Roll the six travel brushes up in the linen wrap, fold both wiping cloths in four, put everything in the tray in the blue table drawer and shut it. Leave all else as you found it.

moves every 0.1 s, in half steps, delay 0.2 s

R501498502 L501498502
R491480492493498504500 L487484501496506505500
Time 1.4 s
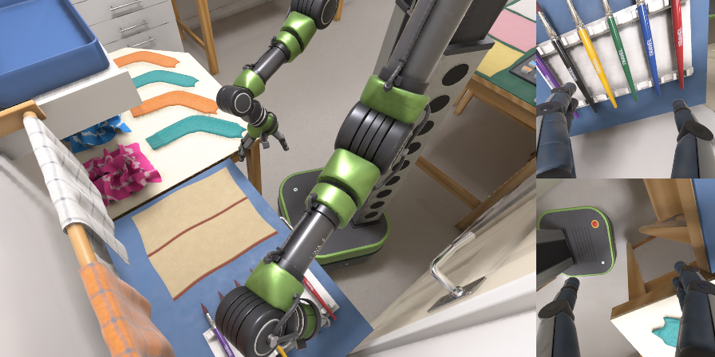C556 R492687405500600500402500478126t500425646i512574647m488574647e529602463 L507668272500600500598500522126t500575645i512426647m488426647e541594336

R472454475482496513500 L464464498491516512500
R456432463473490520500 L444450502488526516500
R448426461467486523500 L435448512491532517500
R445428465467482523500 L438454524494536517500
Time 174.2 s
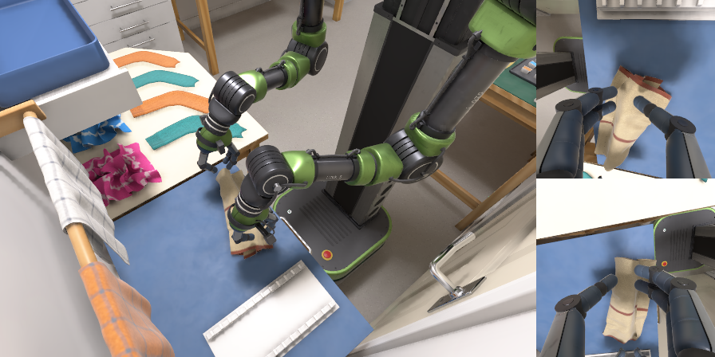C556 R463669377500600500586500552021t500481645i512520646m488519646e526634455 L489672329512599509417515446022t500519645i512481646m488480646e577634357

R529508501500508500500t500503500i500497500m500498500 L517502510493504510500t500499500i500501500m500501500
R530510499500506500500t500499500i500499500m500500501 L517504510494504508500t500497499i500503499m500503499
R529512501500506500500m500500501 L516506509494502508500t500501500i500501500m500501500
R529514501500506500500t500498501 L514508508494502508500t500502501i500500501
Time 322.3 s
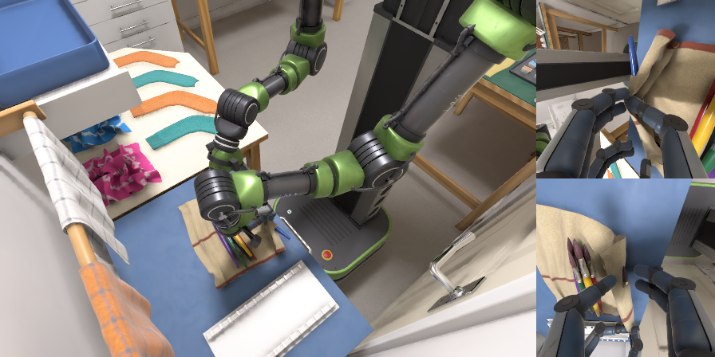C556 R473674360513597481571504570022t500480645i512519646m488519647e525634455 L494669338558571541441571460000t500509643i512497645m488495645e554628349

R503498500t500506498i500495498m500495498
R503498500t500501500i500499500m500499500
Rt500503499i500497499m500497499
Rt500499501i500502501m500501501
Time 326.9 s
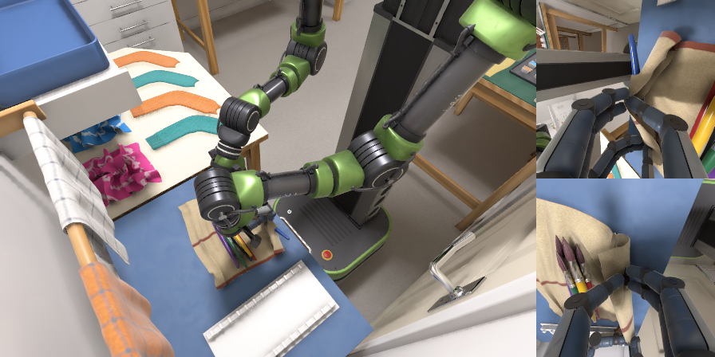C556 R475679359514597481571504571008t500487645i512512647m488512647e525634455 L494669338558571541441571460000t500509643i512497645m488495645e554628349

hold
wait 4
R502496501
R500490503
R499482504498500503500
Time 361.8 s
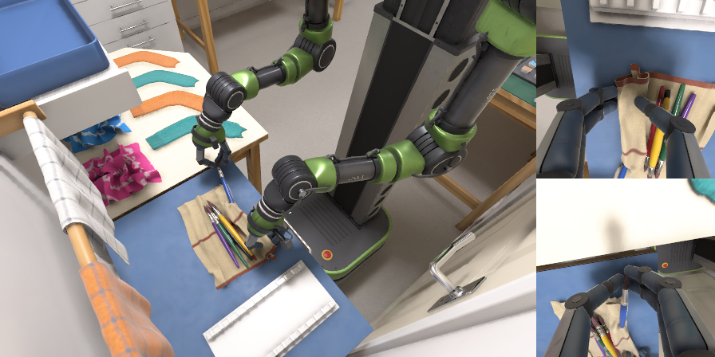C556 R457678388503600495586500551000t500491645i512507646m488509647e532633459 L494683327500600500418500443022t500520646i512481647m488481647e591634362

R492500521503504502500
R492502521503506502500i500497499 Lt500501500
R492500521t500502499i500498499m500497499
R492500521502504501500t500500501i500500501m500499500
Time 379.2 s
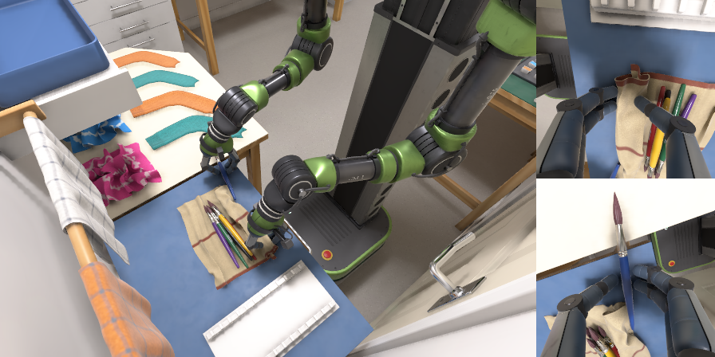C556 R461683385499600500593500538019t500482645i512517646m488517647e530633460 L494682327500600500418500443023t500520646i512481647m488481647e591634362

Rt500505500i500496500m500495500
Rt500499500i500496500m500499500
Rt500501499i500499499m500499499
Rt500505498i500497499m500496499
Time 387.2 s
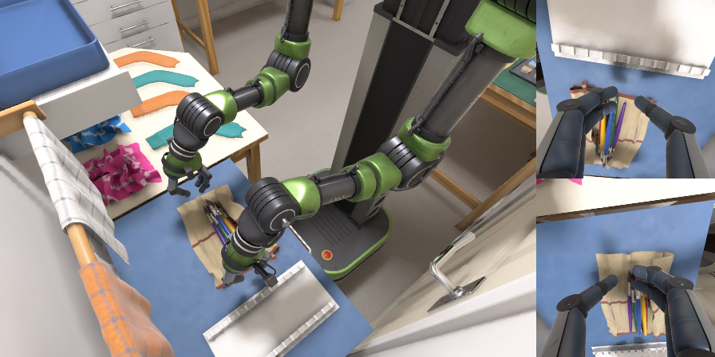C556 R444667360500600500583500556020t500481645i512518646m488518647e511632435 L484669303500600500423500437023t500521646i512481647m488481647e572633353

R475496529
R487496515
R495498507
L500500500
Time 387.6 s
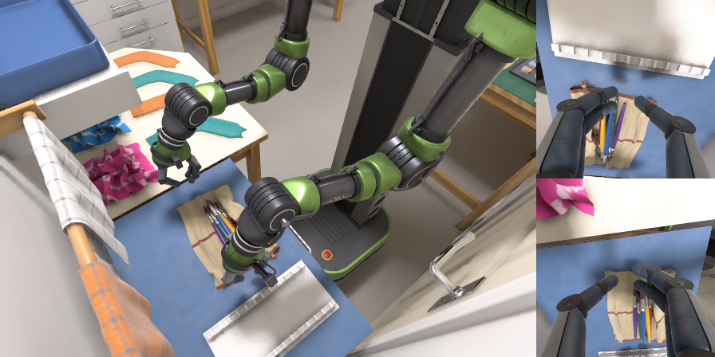C556 R438667365500600499583500556020t500481645i512518646m488518647e510632437 L484669303500600499423500437023t500521646i512481647m488481647e572633353

hold
hold
R510502503t500498500i500502500m500502500 L505502503t500495500i500504500m500504500
R521504505 L509506504t500494500i500505500m500505500
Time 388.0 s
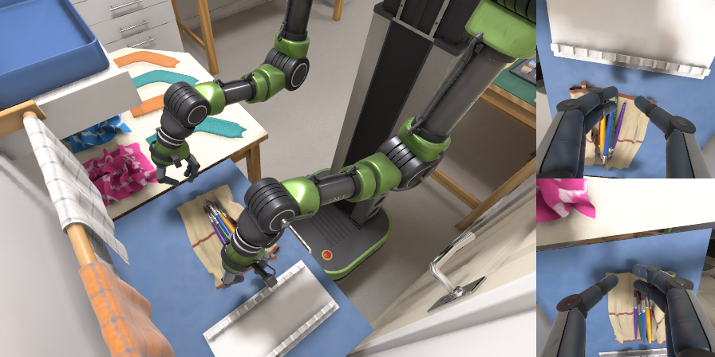C556 R438667365500600500583500556020t500481645i512518646m488518647e510632437 L484669303500600500423500437023t500521646i512481647m488481647e572633353

R533508509 L513512506500502500500t500498499i500501499m500502499
R543512511500498500500 L517516507t500495498i500504499m500505499
R553516511 L520522509500502500500t500498500i500501500m500501500
R558518512500496500500 L523524509500502500500t500495499i500504500m500503500
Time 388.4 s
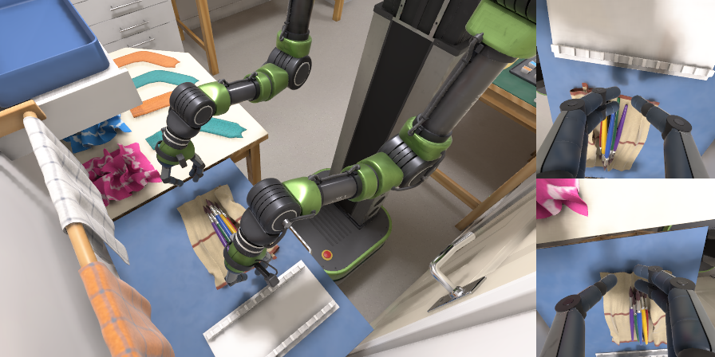C556 R441668366500600500583500556023t500479645i512519646m488519647e512633438 L485671304500600500422500437015t500516645i512484646m488485646e573633353

R557518513 L522524511500504500500t500495498i500504499m500503499
R552516513 L520522509t500501500i500500501m500500501
R542512510500498500500 L517518507i500499501m500499501
R530510506 L514514505500502500500t500504502i500498501m500498501
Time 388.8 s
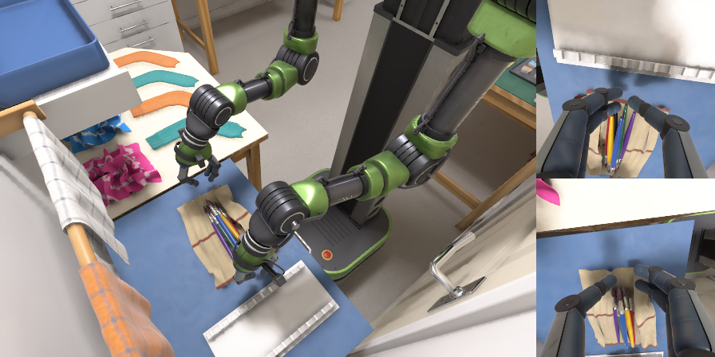C556 R451671368500600500582501557023t500479645i512520646m488520647e518634444 L489675305501600500421500438006t500511644i512488646m488488646e577634355

R517504504
R509502501
hold
hold
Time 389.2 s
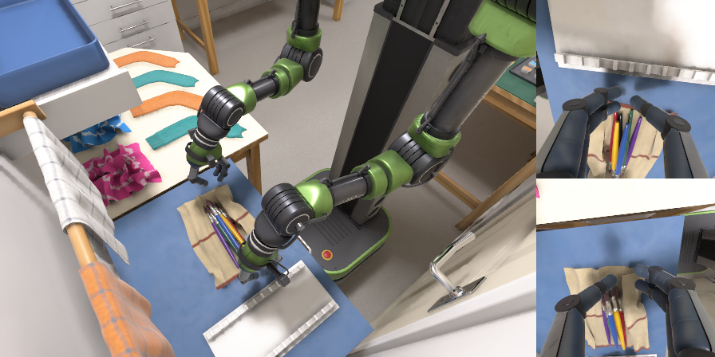C556 R456673369500600500582501558023t500479645i512520646m488520647e521634448 L491677306501600500421500439012t500515645i512486647m488486647e580634357

hold
L498500499
L495502497
L490504493
L487504491
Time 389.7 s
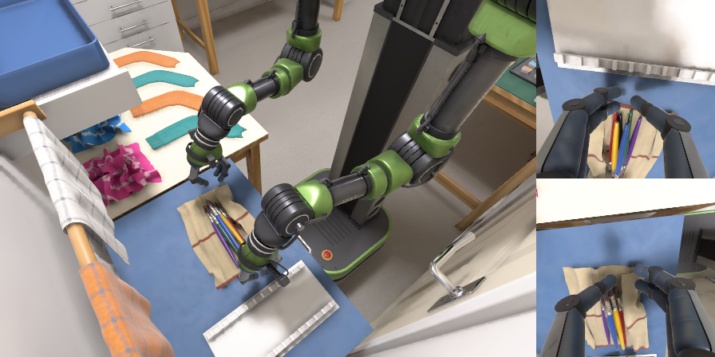C556 R456673369500600500582500558023t500479645i512520646m488520647e521634448 L490678306501600500421500439012t500515646i512486647m488486647e580634356

L485504490499502502500
L484506488
L484508488
L484510488500502500500
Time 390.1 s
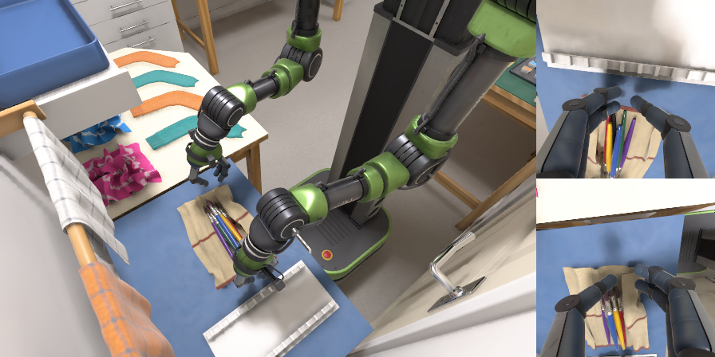C556 R456673369500600500582500558023t500479645i512520646m488520647e521634448 L488679304500600500420500440012t500515646i512486647m488486647e578634355

L489514495
L493516503
L492512511
L490506517
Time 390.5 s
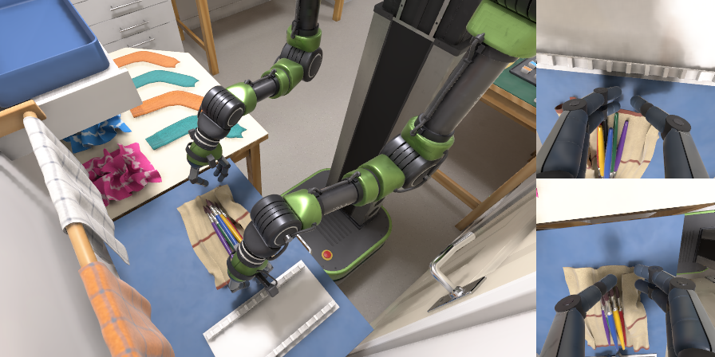C556 R456673369500600500582500558023t500479645i512520646m488520647e521634448 L485681302501600500420500441012t500515646i512486647m488486647e575633354

L489502519
L489500519
L491498516
L494498513
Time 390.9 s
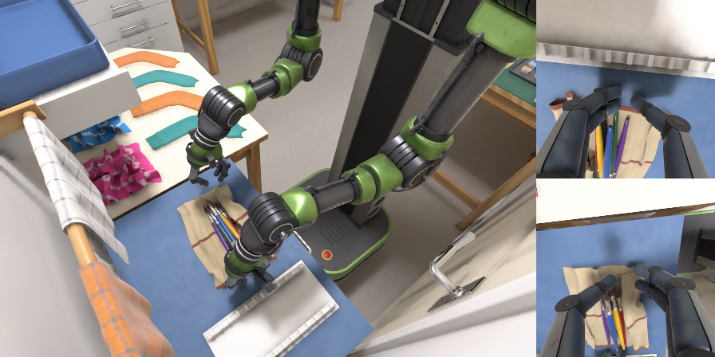C556 R456673369500600500582500558023t500479645i512520646m488520647e521634448 L483683305500600500420500441012t500515646i512486647m488486647e574633354

hold
hold
hold
hold
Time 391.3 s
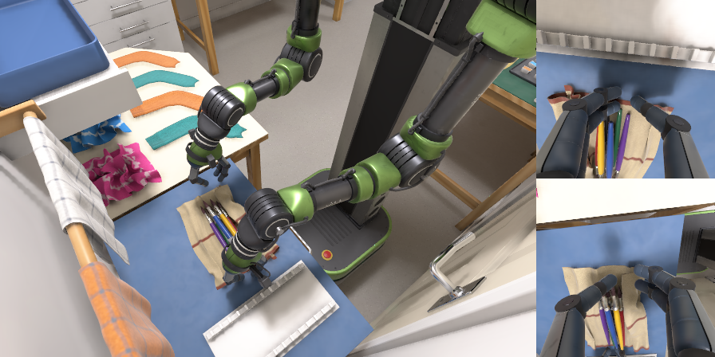C556 R456673369500600500582500558023t500479645i512520646m488520647e521634448 L482682307500600499420500441012t500515646i512486647m488486647e574633354

R503500500 L503492500t500506500i500494500m500494500
R505502496 L504484498
R509506491 L509474501
R511508488 L515470506
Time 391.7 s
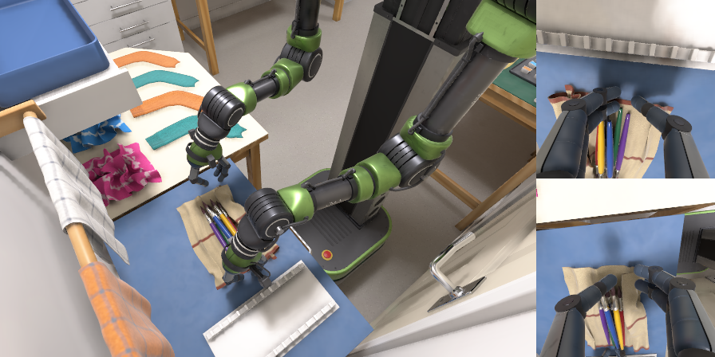C556 R457673369500600500582500558023t500479645i512520646m488520647e521634448 L482681306500600499420500441020t500519646i512482647m488482647e574633354

R510508490 L526474516
R507506493 L535484527
R506506495 L539492538
R506506495 L538494539
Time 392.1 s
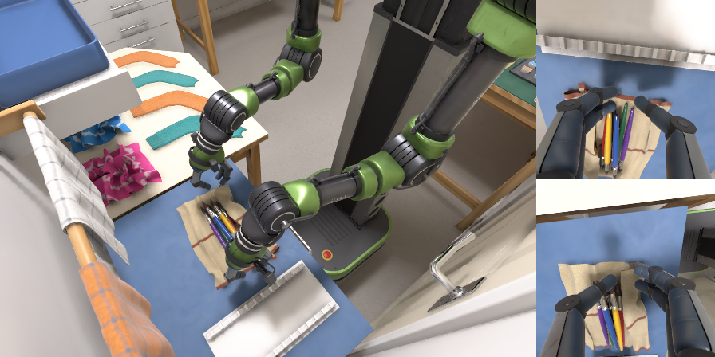C556 R458675367500600500582500558023t500479645i512520646m488520647e521634448 L485677308500600499420500441024t500521646i512480647m488480647e576633355

R505506496 L538496537
R502506497 L534498534
R502506497 L527498527
L520500519
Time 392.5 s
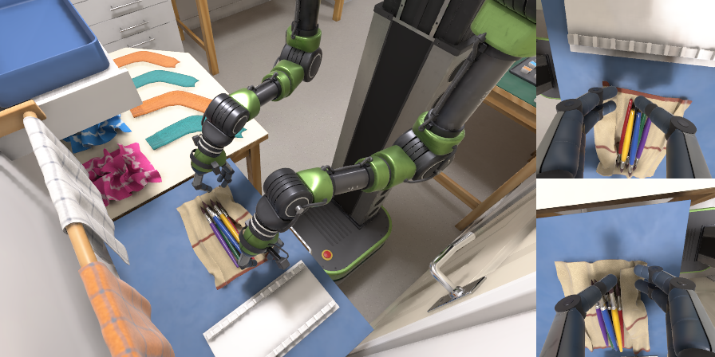C556 R459676366500600500582500558023t500479645i512520646m488520647e521634447 L492676315500600499420500441024t500521646i512480647m488480647e583634359

L512500511
hold
hold
hold
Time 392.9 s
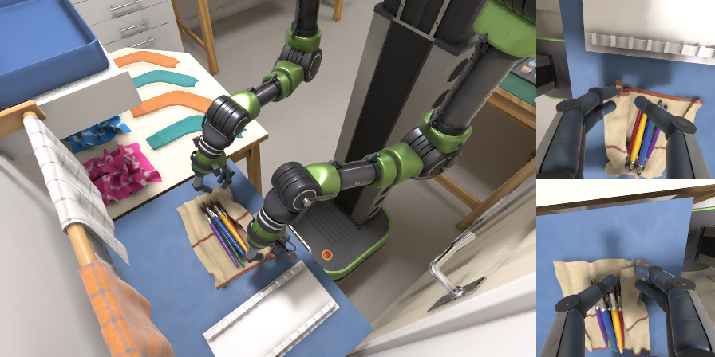C556 R459677366500600500582500558023t500479645i512520646m488520647e521634447 L495676318500600499420500440024t500521646i512480647m488480647e588634361

R502502501501500498500 L502502501
R503506502 L502506501501500498500
R502512501502500497500 L500512503502500497500
R502518501503500495500 L500516503503500495500
R502520501505500493500 L500520503505500493500
R502520501505500493500 L502520501505500493500
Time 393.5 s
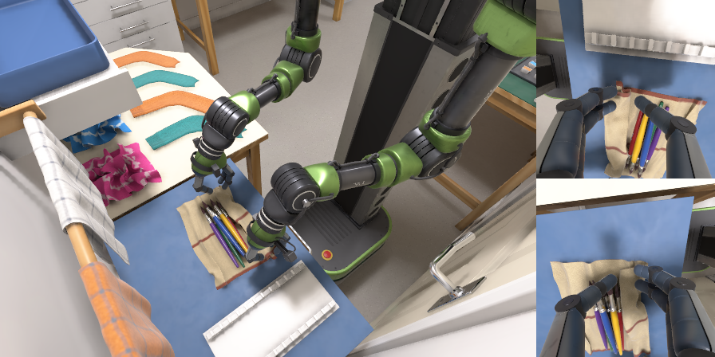C556 R459678366501600501582499558023t500479645i512520646m488520647e520634447 L495678318501600500420501441024t500521646i512480647m488480647e588634361

R502516501503500495500 L502516501503500495500
R502510501502500497500 L502512501502500497500
hold
hold
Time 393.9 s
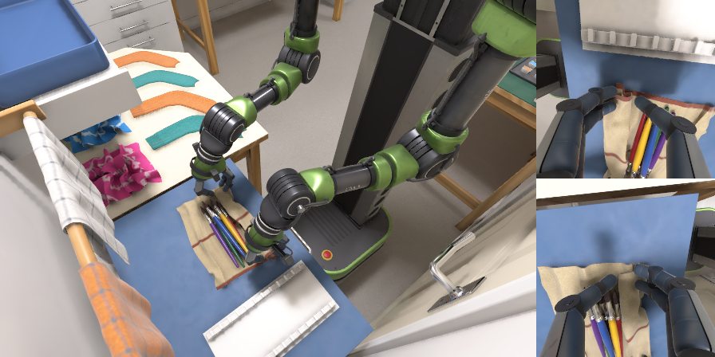C556 R459682366505600504581494558023t500479645i512520646m488520647e519634445 L495681318505600503420506441024t500521646i512480647m488480647e586634360

R502500501
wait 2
Rt500505500i500496500m500495500 Lt500495500i500506500m500506500
hold
Ri500496500m500495500 Lt500495500m500506500
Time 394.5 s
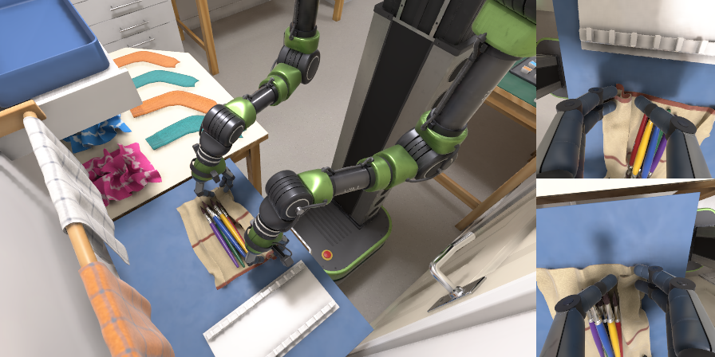C556 R459682366506600504581493558023t500479645i512520646m488520647e519634445 L495682318506600504420507441024t500521646i512480647m488480647e585634360

Rt500505500i500495500m500495500 Lt500495500i500506500m500506500
Rt500505500m500495500 Lt500495500i500506500m500506500
Rt500505500i500495500m500495500 Lt500495500i500506500m500506500
Rt500505500i500495500m500495500 Lt500494500i500506500m500506500
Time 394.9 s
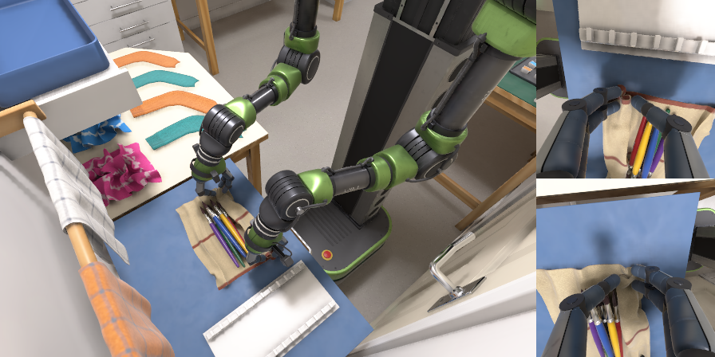C556 R459682366506600504581493558013t500485645i512515646m488514647e519634445 L495682318506600504420507441012t500516646i512486647m488486647e585634360

Rt500505500i500495500m500494500 Lt500494500i500506500m500507500
Rt500505500i500495500m500494500 Lt500494499i500506499m500507499
Rt500505500i500495500m500494500 Lt500493499i500507499m500508498
Rt500505500i500495500m500494499 L502500501t500495498i500504498m500506497
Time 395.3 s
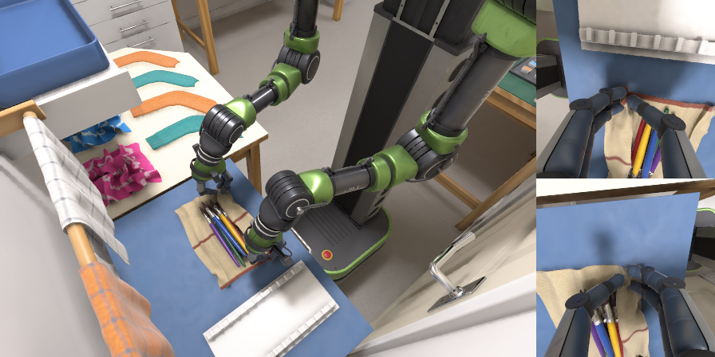C556 R459682366505600504581493558002t500491646i512510647m488509647e519634445 L495682318506600504420507441001t500510646i512493647m488492648e585634360

Rt500506500i500495500m500493499 Lt500491496i500508497m500510496
R500500500i500495500m500497499 Lt500486493i500512494m500514494
Rt500506497i500497498m500493497 Lt500484493i500513494m500515494
Rt500511494i500492496m500488495 Lt500485493
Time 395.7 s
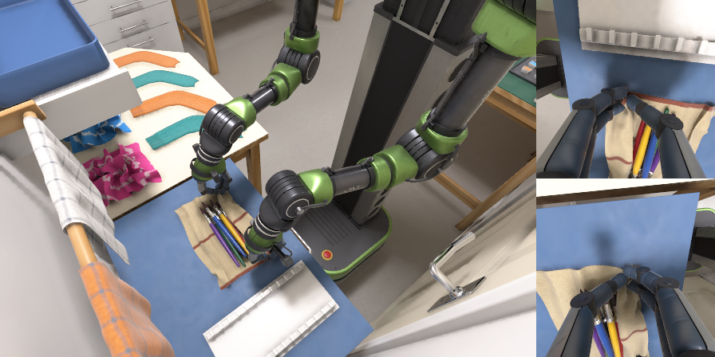C556 R459682366505600504581493558000t500494647i512505647m488507648e519634445 L495682318506600504420507441000t500509646i512494648m488493648e585634360

Rt500516491i500489494m500484493
Ri500489495m500484493
Rt500516492
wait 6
R503498502 L502496501
R503494502 L503494502
R507488505 L505488503
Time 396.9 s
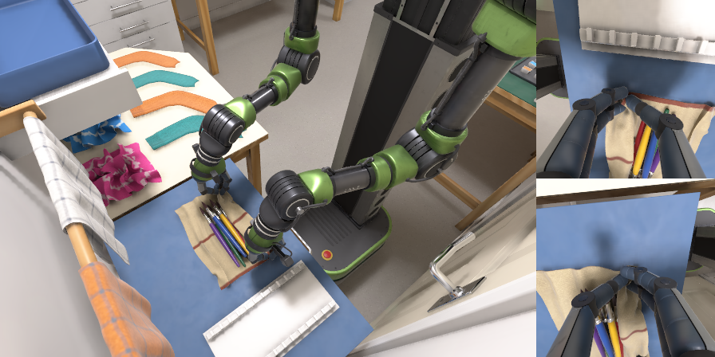C556 R459682366506600504581493558000t500495646i512502646m488507648e519634445 L495682318506600504420507441000t500508646i512495647m488494648e585634360

R505482506 L505482506
R507478507 L507478507
R509476509 L507476507
R508476506 L508478506
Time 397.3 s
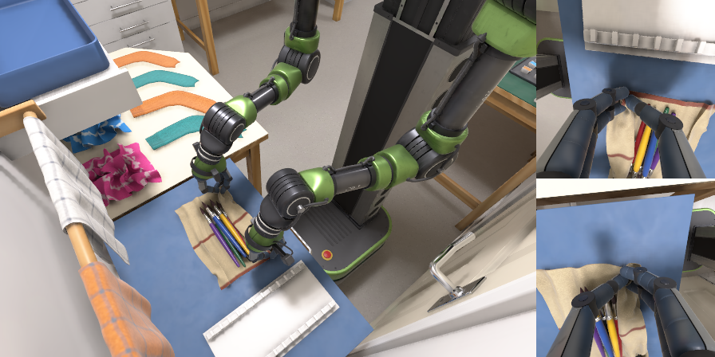C556 R460680366505600504581493558000t500495646i512501646m488507648e519634446 L495680319506600504420507441000t500507646i512496647m488495648e586634360

R508480506 L507478505
R507484505 L505482503
R507488505 L503488502
L503492502
